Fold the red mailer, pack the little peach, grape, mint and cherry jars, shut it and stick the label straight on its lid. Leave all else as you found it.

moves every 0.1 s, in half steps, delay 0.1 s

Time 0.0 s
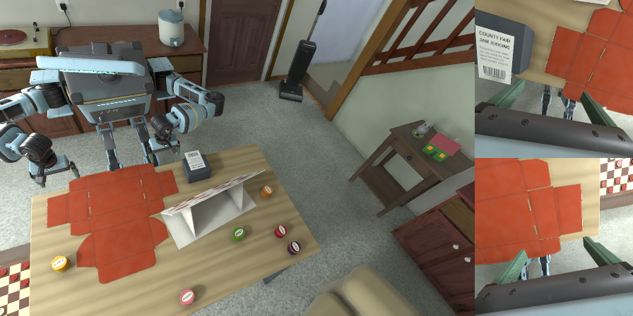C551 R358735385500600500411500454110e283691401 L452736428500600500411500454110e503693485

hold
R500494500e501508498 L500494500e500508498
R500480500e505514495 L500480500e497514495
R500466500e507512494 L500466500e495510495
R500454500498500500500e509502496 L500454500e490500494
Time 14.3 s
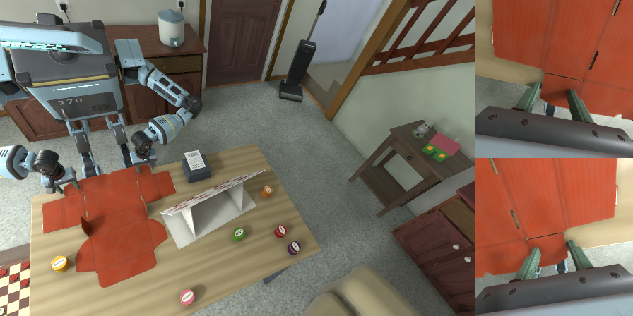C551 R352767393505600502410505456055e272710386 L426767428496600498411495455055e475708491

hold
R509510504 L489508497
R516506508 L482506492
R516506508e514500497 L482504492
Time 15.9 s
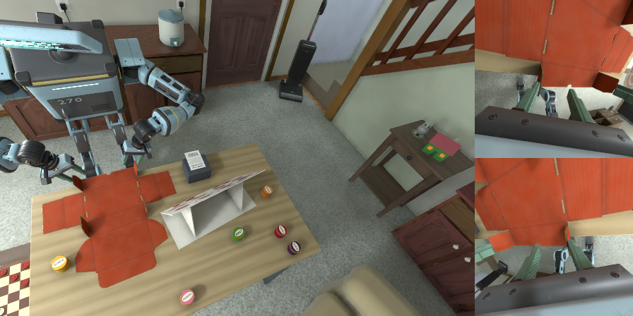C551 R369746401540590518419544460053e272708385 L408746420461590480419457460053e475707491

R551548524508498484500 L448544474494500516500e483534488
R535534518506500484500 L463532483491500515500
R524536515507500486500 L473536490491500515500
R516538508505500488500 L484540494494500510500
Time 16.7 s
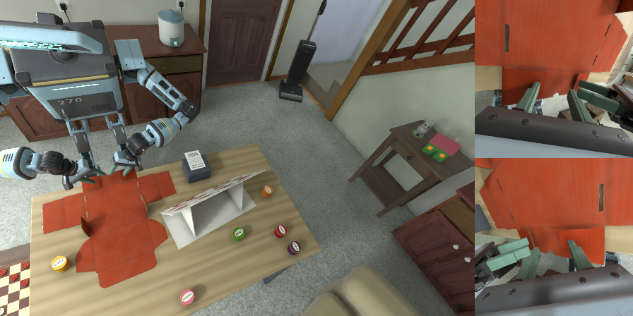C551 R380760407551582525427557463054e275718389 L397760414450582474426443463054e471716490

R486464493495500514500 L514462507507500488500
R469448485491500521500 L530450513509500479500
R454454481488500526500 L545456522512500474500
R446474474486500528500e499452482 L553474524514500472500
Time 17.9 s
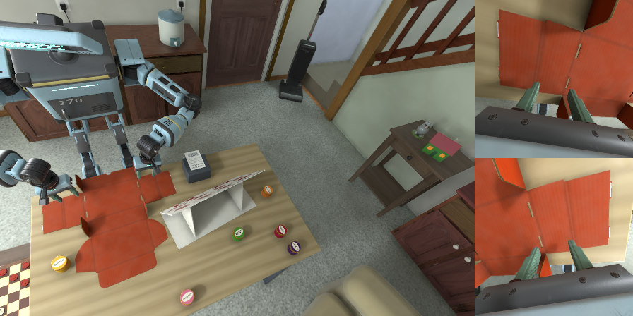C551 R359756375513599507412515456055e275703383 L435755412487599494411485456055e475701485

R424520426493500514500 L606520511505500486500
R454512456 L564512507
L521504503501500498500
R500500500
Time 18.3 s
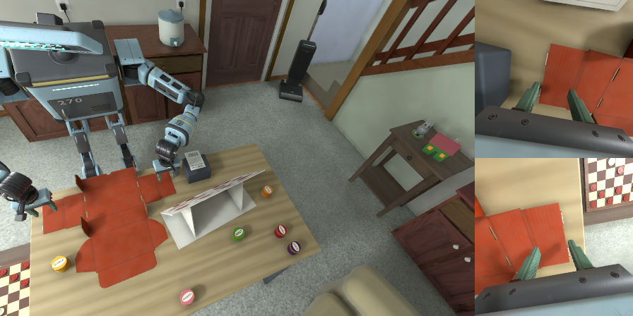C551 R344759360505600503411505455055e268701384 L456759415495600498410495456055e478699491

L498500500
R500504500 L500504500
R500524498 L500524500500498500500
R499544496 L500544498
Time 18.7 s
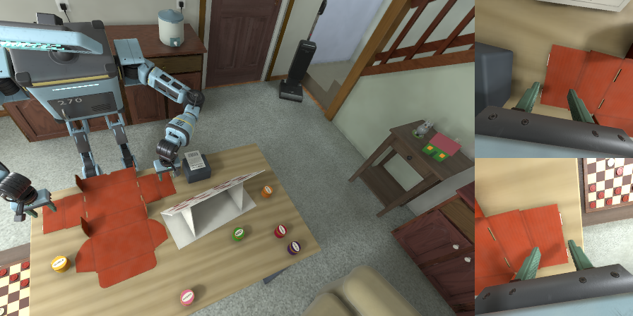C551 R344760360505600502411505455055e268701384 L456759415496600498411495456055e477700491

R500544498 L499544496
R500532500 L500532498
L500516500
R500510500
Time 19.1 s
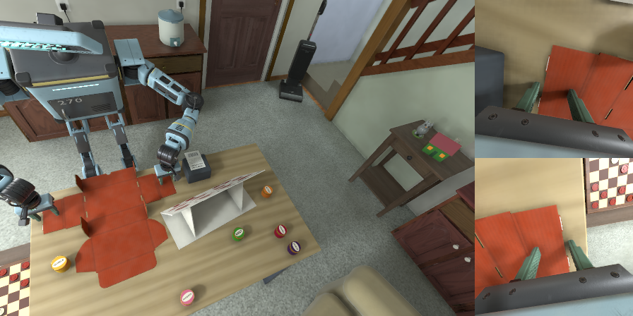C551 R344767360505600502411505456055e269704384 L456767414496600498411495455055e476703490

hold
hold
R508508506 L489508497
R516506508 L482506492
R516506508 L482504492
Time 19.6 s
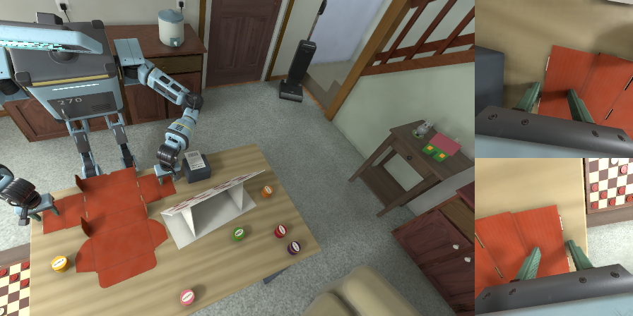C551 R345767360505600502411505456054e270704384 L455766414496600498411495455054e476703489

R507504504503500495500 L491502498499500504500
R505494503508498484500 L493492498492500518500
R505484503513498470500 L494482500485500531500
R505470505516500465500e456494513 L493468498482500535500
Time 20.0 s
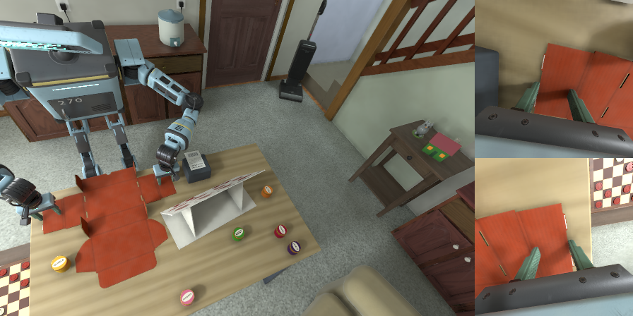C551 R346766360512599506411513455056e266705386 L454766413488599494412487455056e477704493

R510458506516500465500e462490512 L491456496484500535500
R523446509514500472500e479490505 L479446489488500528500
R537440517510500481500 L465442482490500519500
R558444527 L444444473e499486478
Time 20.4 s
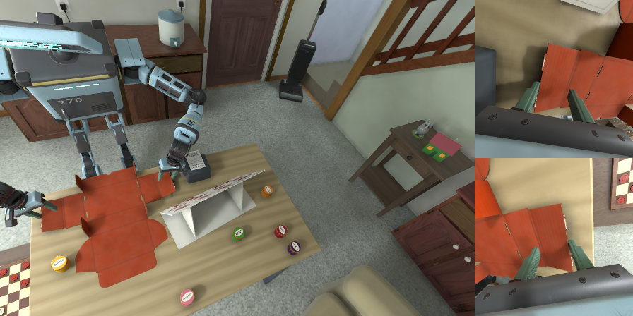C551 R347758361531594515416534458057e260703387 L453757413470594485416466457057e479702498

R575458537502498493500 L425458463e490490459
R586486540 L415484457e481504449
R575510537 L425508463e479514456
R524518513502500500500 L478516487e493508489
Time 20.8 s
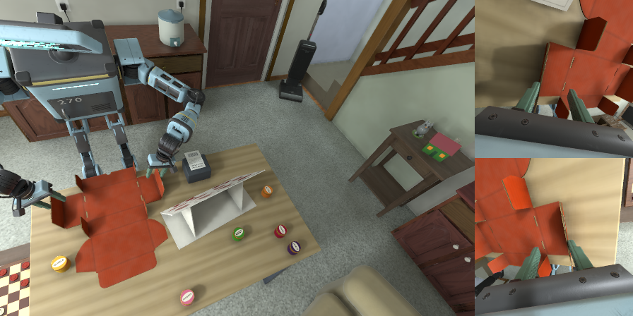C551 R359747367534593516417538458055e268701384 L441746407467593483417463458055e478700491

R466516486500500502500 L536514514500500500500
R433524471501500504500 L565516529501500498500
R428536467500500502500 L567518531
R433544469 L567528531500502498500
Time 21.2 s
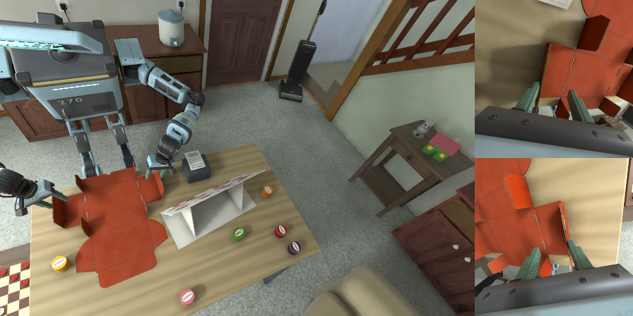C551 R354749365532593516416536458055e264701385 L446750409468593484417464458055e479700495

R444542475 L556536527
R491542496500500500500 L510542506500500500500
R537546517499500502500 L460548481501500498500
R563542528493500512500e558514483 L436542469505500486500
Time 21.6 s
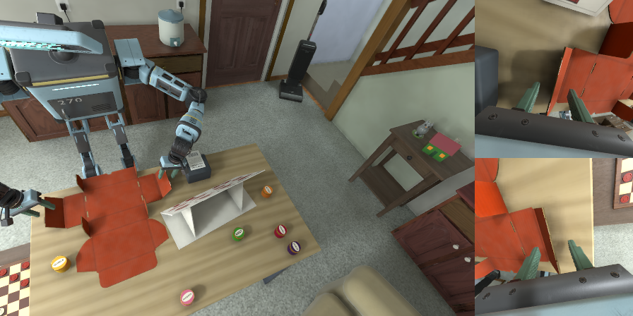C551 R347757361532593516417536458055e260704387 L453757413468593484417464458055e479702499

R561534528487500524500e575504477 L439536470511500477500e473506433
R547524521485500531500 L453526479515500469500
R531520515485500531500 L470520487515500469500
R518512508488500526500 L482510492512500474500
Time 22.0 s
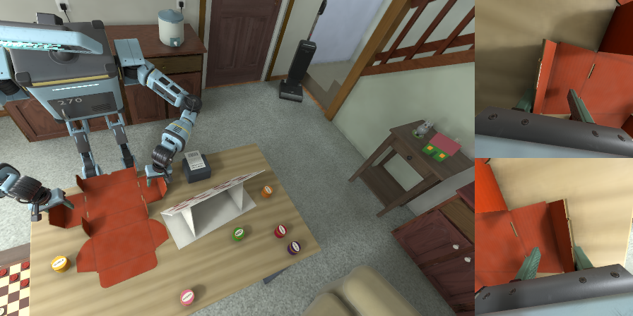C551 R359765367518598509412520456055e275706384 L441765407482598492412481456055e474704485

R512504505492500518500 L488504495508500482500
R507492504 L493492496
R505478503500500500500 L493478496500500500500
R514458507502500493500 L486458493497500505500
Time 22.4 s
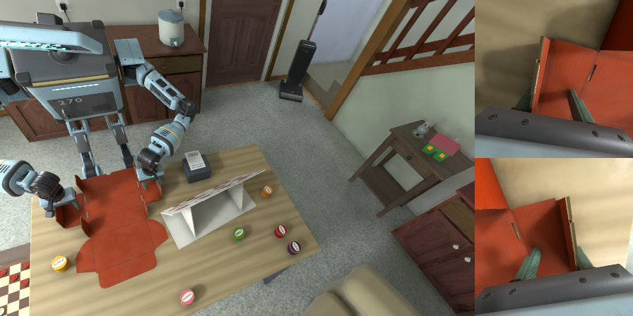C551 R362765368504600502411504455056e283704382 L439765406496600498411496455055e470703478

R523444511504500491500 L477444489496500509500
R537438517504498491500 L463438483496500509500
R545444522 L455444478498500507500
R535466518e523484494 L465464482e491484480
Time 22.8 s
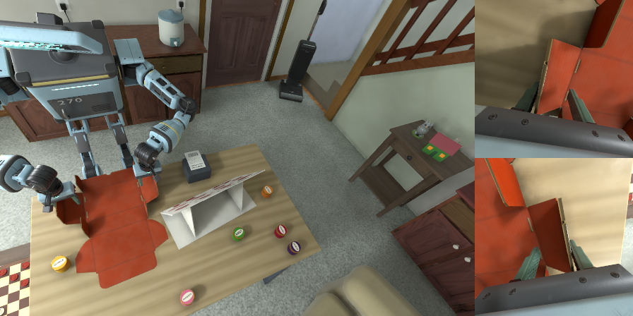C551 R365755370508600503411508456056e285702381 L435755404493600496411492455056e470700476

R514490507503500497500 L488490493e499492494
R484514494505500495500 L516512508497500505500e514504521
R460528481504500491500 L540528519496500509500
R451530477504500491500 L547532523496500509500
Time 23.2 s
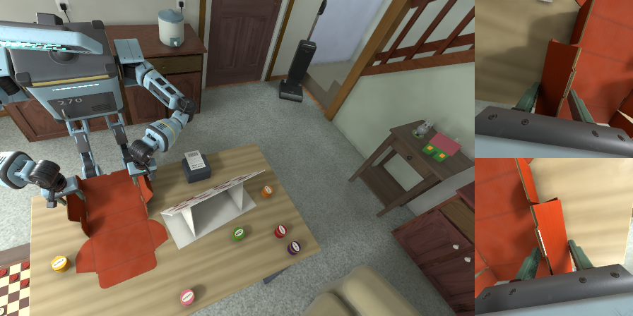C551 R368752372510599505411511456055e286700381 L432751402490599495411489455055e470699475

R453524479504500491500 L545524522496500507500
R470514489 L528512514497500505500
hold
hold
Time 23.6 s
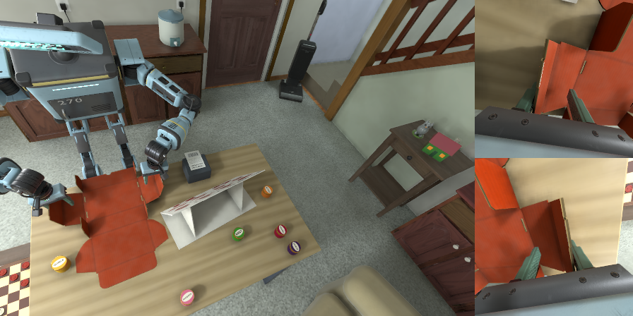C551 R359757367516598508412518456055e275703383 L441756407485599492412483456055e474701484

hold
R500456498499500502535 L500464500500500498535
R500410498497500505500 L502424500501500498500
R498390499497500505500e507444486 L502408501503500495500
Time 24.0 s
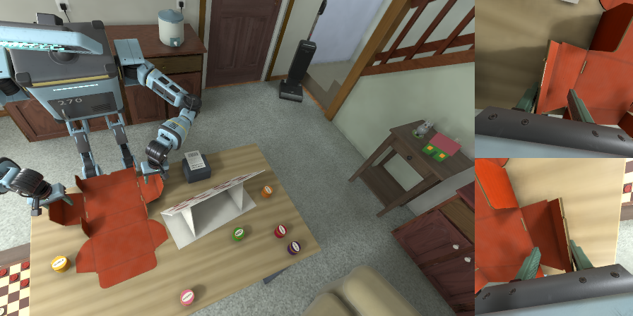C551 R359751367515599507412516456062e276699381 L441751407486599492412484456063e475698483

R497398503497496505500e509446487 L500414500503500495500
R496420517496474507500e510458491 L490416494503500495500
R497450538496450507500 L477426491503500495500
R496480550494436508500 L454456481504500493500e476474452
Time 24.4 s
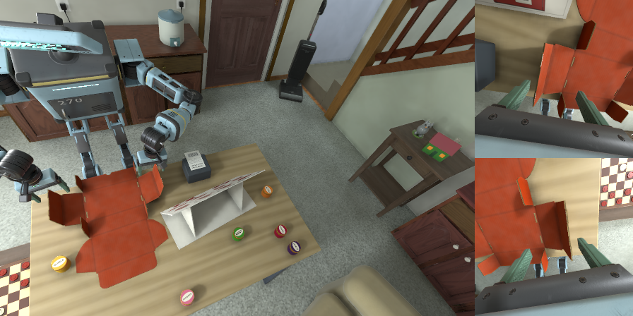C551 R358731370510599505418511444090e278690380 L440732406489599494411488455090e474690479

R495498553493432506500 L429490472504500493500e465482441
R496508550493432506500 L420506469504500493500e455494437
R497508552493430506500 L418506467504500493500e449498435
R501512551495430505500 L420506469502500493500
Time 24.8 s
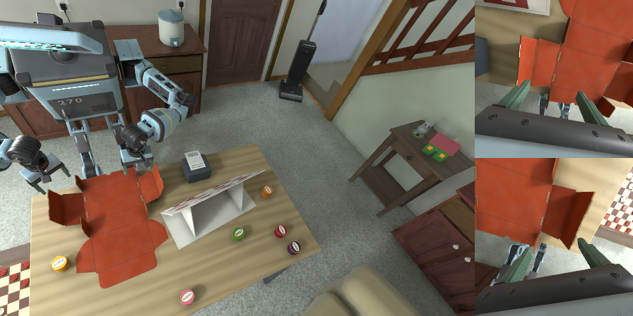C551 R357731381503600502456503410090e279689379 L425729400494600498411494455090e465687465

R504520550497430503500 L422512470502500491500
R511530545499432502500 L440534476502500493500
R518542541498432500500 L459560484
R523548542500430500500e523516500 L480580493
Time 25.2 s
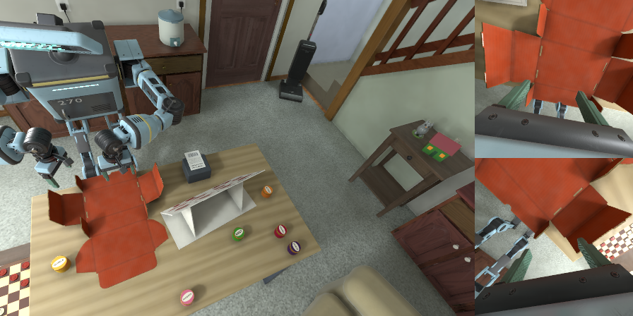C551 R358735391500600500501500400090e282691379 L411733394500600500411500455090e457688456

R522544538500434500500 L496580499
R512526522500460500500 L500552502
R504510507500486500500
R500500500
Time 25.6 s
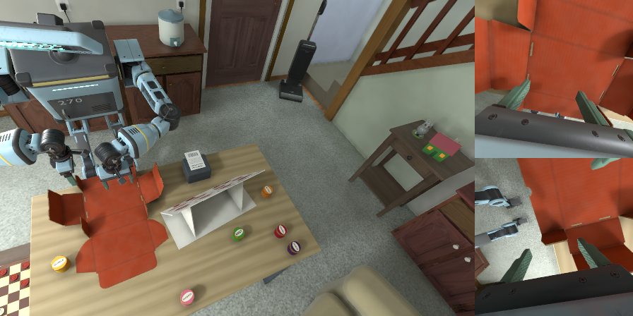C551 R362743398500600500545500411090e287695380 L409748393499600500411500455090e454696456

hold
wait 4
R500500498
hold
hold
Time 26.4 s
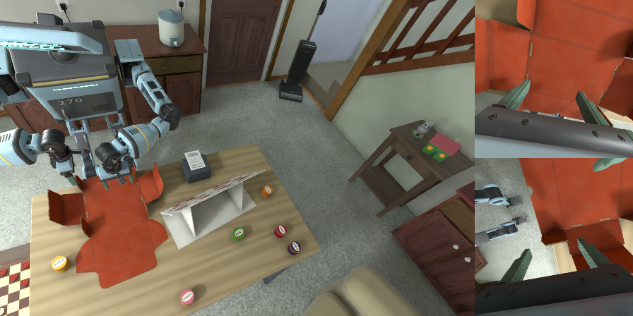C551 R362743398500600500545500411090e286695380 L409748393500600500411500455090e454696456

hold
R502524501 L500538498500502498500
R506548500502502500500 L497574497e490530500
R506558499502502501500 L496578499500502500500e490530502
R503556497 L500560498
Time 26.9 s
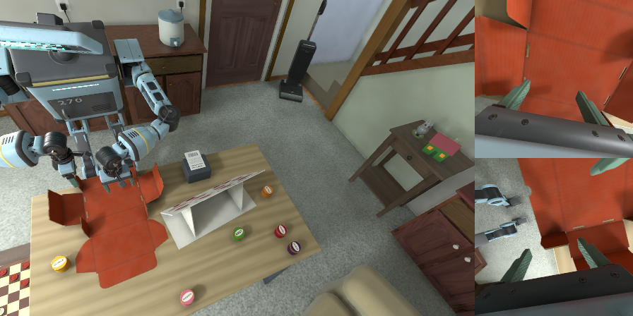C551 R362750398500600501544501410090e287699380 L408758393500600500410500456090e452701456

R500556500 L500552500
R500550500 L500544502
R504516491495500497500 L498524500
R510482481488500493500 L500520502
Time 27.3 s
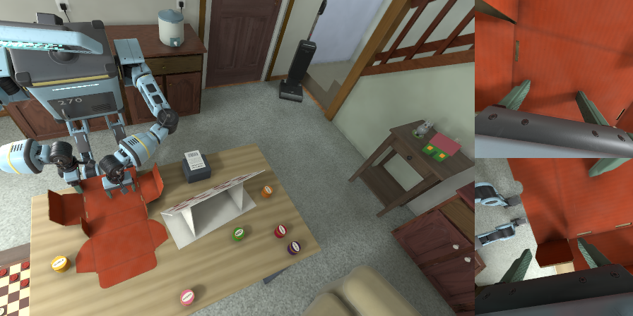C551 R363760398500600501544501410090e287703382 L408766393500600500410500456090e451705456

R512460474479500491500
R512450472474500488500
R517446463474500488500
R522452449482502492500
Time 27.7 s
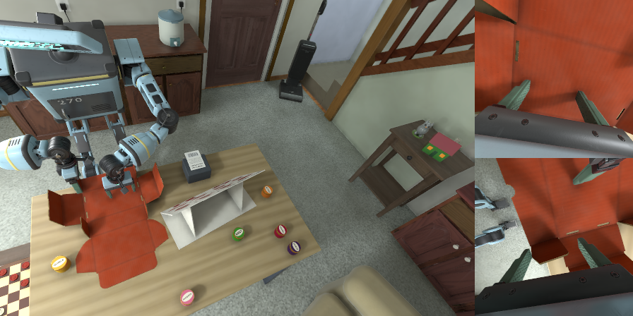C551 R365753394507599487544486411091e286700381 L408766393500600499410500456090e451705456

R529468435493502498500
R532486424502500501500e521480495
R534514421514500507500e532490498
R531536426521500509500
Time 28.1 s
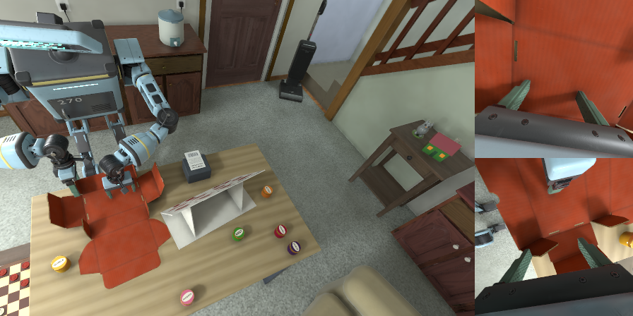C551 R371744381508598484543482412091e291694379 L408766392500600499411500455090e451705456

R520544450516500508500
R508544473507500504500
R500534492500500500500
R493524504
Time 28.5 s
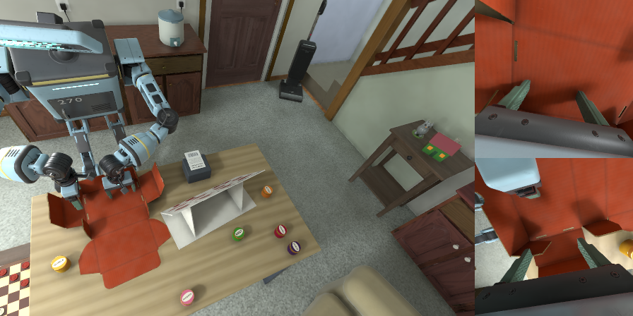C551 R376747373502600497544496410089e297694380 L408766392500600499411500455090e451704456

R484514527
R475508549
R469514566
R468516568
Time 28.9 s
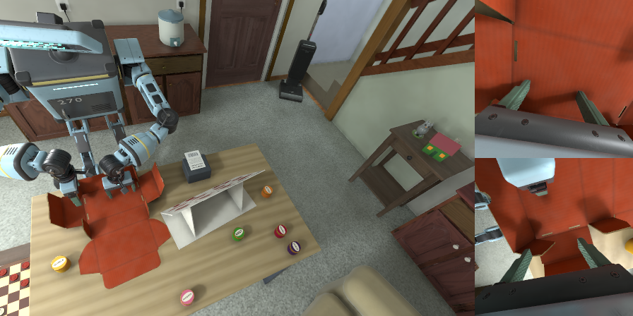C551 R372746379501600497544497410090e294694380 L408766392500600499411500455090e451705456

R477496549500500498500
R488468528502500500500
R495470512
hold
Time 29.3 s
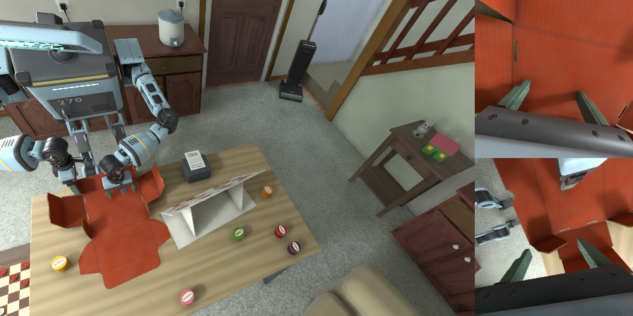C551 R367744389502600497544496410090e289695380 L408766392500600499411500455090e451705457

hold
R501502498
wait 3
R501502498
hold
hold
R518506522502500501478e522498499 L508478490500502500460
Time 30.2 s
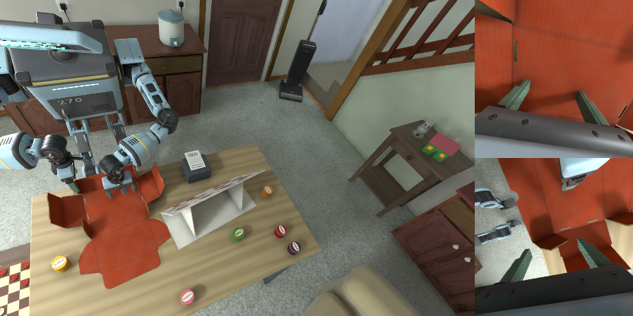C551 R367743390502600497544496410090e289694380 L408766392500600499411500455090e451704456

R535508541505500503500 L522444472498502499460
R547504523505500503500 L544442435488500495460
R551502491 L561474413486500493460
R551504466 L566492403484500492460e473478476
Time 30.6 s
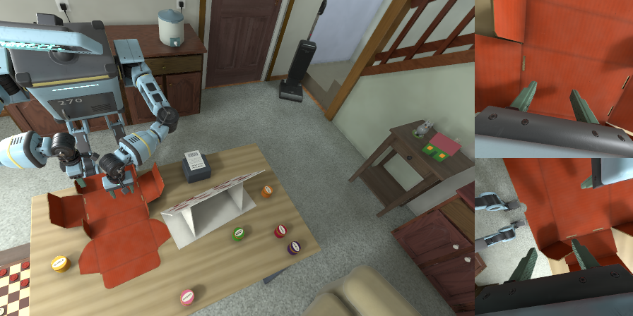C551 R373744395500600499544499410068e297695380 L414758386502600495410500456058e451700455

R551506458 L569494398482500492460e466478471
R547514466500500500500 L568494402482500492460
R545524474 L568494409484500492461
R546536484 L580496443488500493500
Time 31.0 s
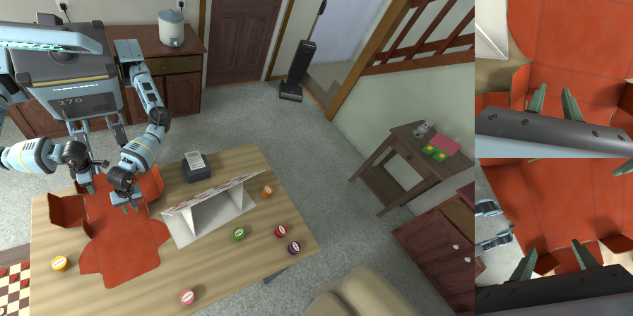C551 R385746387500600500544500410068e309695382 L431756362508598482410500456017e440696446

R545544491 L593500483
R532532496 L573502502
R515512500 L530502505
hold
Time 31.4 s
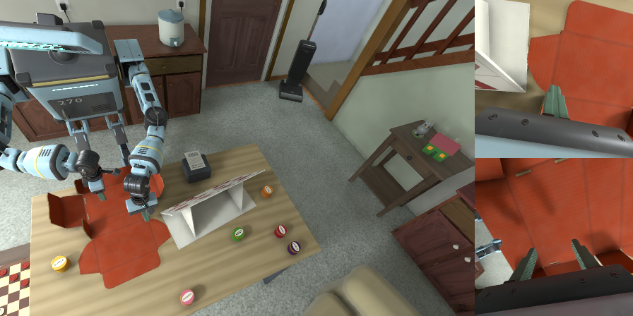C551 R394753386500600500544500410068e316698385 L447756359510597479410500456000e442695447

L498500499
hold
hold
hold
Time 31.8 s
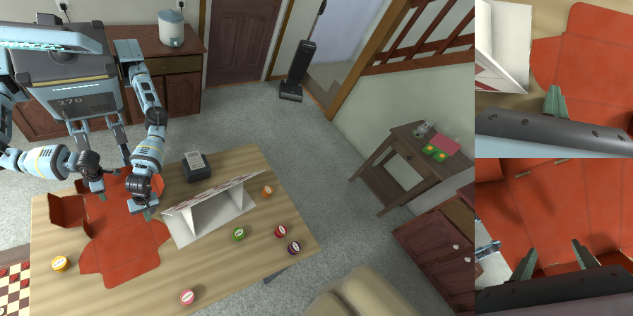C551 R393753386500600500544500410068e316698385 L446756358511597479410500456000e442695447

R498500500
hold
hold
R501540498500496500500 L489528488498496499500
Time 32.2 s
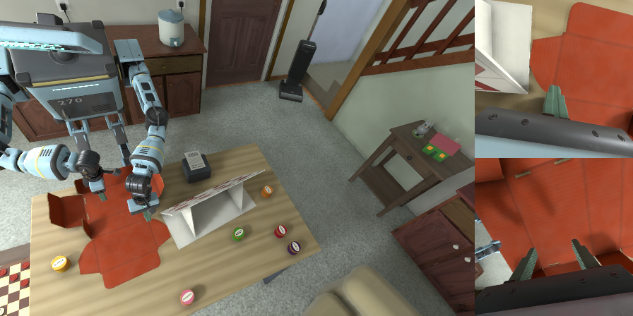C551 R393753386500600500544500410068e315698385 L446756358511597479410500456000e442695447

R501578496500492500500 L478552479498492499500
R499580496e505532511 L482556484
R499552496500498500500e504518507 L494536491498498499500
R496528499e497510503 L493520496498502500500
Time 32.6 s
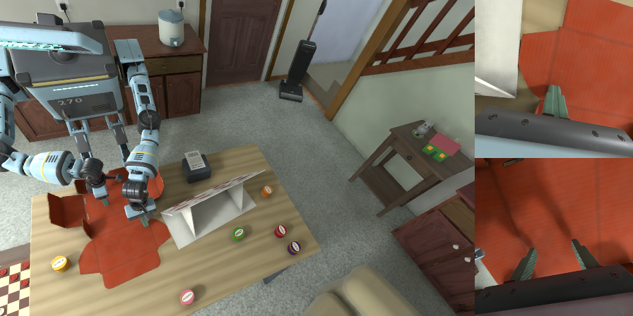C551 R393765385500600500547500412068e316703386 L443764355512597478412500453000e433699444

R489512499500502500500 L486510493500504500500
R483514498500504500500 L479510489500504500500
R481514497500504500500 L476510485500504502500
R484514496 L481510490500504502500
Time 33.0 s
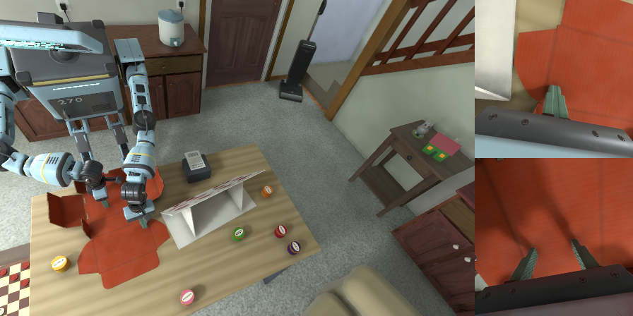C551 R392767385501600500546500411068e314704386 L441765354512596477411500454000e426699441

R491510496 L488506495
R495494497 L500486502
R500476498 L508464506500498502500
R504458499 L525454516502498501500
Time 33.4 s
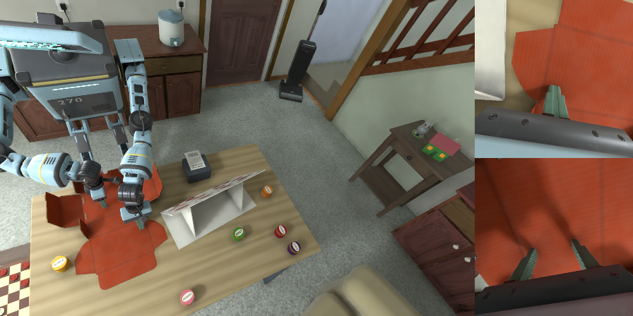C551 R391767384500600500545500411068e313704386 L439765353512597477410500456000e428699442

R503458503 L531464523
R500474502 L523480517
L508494506
L500500500
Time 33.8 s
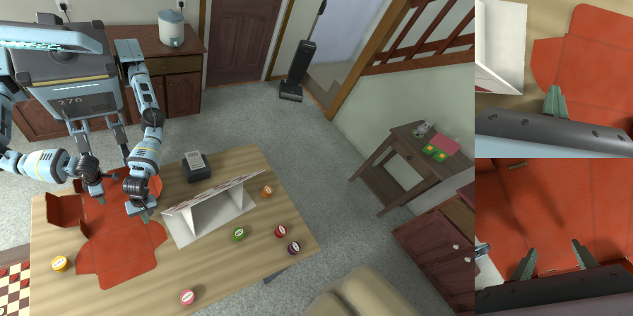C551 R391759384500600500545500411068e313701385 L445757357511597478411500455000e439696446

hold
R500504500 L500500502
R502526501 L502508508502500501500e504496499
R504548501500498500500 L505514511505498503500
